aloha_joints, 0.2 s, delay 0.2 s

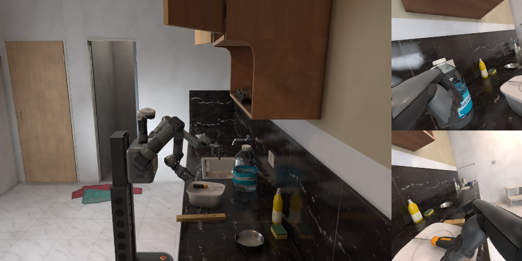R joints 139 16 -115 122 -82 98 43, 383 -84 172, 80 -16 -57, -7 -98 17, 70, tips 17 -13 122, 29 104 124, 6 43 75, -13 40 66. L joints 109 97 -128 118 34 15 80, 588 202 217, 21 -54 -82, -79 39 -47, 0, tips 24 -43 81, 23 -47 124, 6 -44 75, -13 -40 67. Torso joints 621. Camera 405 -1946 961, 0 97 -24, 100 0 0
[1.895, 1.697, -2.239, 2.053, 0.596, 0.259, 1.400, 0.00, 0.024, -0.043, 0.081, 0.023, -0.047, 0.124, 0.006, -0.044, 0.075, -0.013, -0.040, 0.067, 2.434, 0.279, -2.009, 2.126, -1.437, 1.707, 0.742, 0.73, 0.017, -0.013, 0.122, 0.029, 0.104, 0.124, 0.006, 0.043, 0.075, -0.013, 0.040, 0.066, 0.621]

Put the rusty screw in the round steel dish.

[1.895, 1.697, -2.238, 2.054, 0.597, 0.257, 1.400, 0.00, 0.023, -0.044, 0.080, 0.023, -0.047, 0.123, 0.006, -0.044, 0.075, -0.013, -0.040, 0.067, 2.449, 0.481, -2.060, 2.226, -1.520, 1.630, 0.528, 0.47, 0.017, 0.007, 0.118, 0.028, 0.091, 0.125, 0.006, 0.043, 0.075, -0.013, 0.040, 0.066, 0.621]
